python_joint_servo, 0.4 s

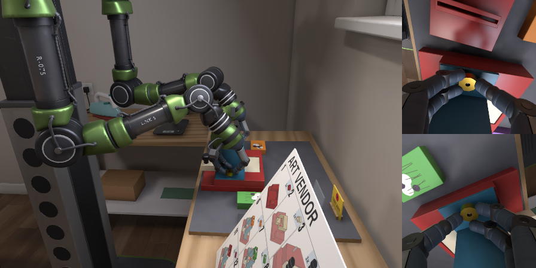R joints -23 -9 116 -19 -70 -132, 456 -73 79, 7 22 -97, -94 34 1, 11, tips 0 -17 143, 12 16 145, -12 7 142. L joints -15 -9 116 -3 -65 -156, 459 97 78, 0 -22 -97, 100 7 -1, 13, tips 0 16 143, 12 -13 144, -12 -15 145. Torso joints 730. Base. Camera 479 -817 506, -13 91 -39, 99 12 -5
right.servo_j([-0.399, -0.158, 2.020, -0.331, -1.217, -2.300])
right.gripper.move(0.011)
right.move_thumb(0.000, -0.017, 0.143)
right.move_index(0.012, 0.016, 0.145)
right.move_middle(-0.012, 0.007, 0.142)
left.servo_j([-0.255, -0.162, 2.020, -0.046, -1.142, -2.728])
left.gripper.move(0.013)
left.move_thumb(0.000, 0.016, 0.143)
left.move_index(0.012, -0.013, 0.144)
left.move_middle(-0.012, -0.015, 0.145)
torso.move(0.730)
base.move(0.000, 0.000, 0.000)

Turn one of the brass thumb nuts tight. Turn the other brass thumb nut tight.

right.servo_j([-0.363, -0.167, 2.022, -0.228, -1.156, -2.473])
right.gripper.move(0.018)
right.move_thumb(0.000, -0.019, 0.143)
right.move_index(0.012, 0.019, 0.146)
right.move_middle(-0.012, 0.013, 0.144)
left.servo_j([-0.293, -0.175, 2.032, -0.184, -1.156, -2.522])
left.gripper.move(0.023)
left.move_thumb(0.000, 0.021, 0.144)
left.move_index(0.012, -0.019, 0.145)
left.move_middle(-0.012, -0.020, 0.146)
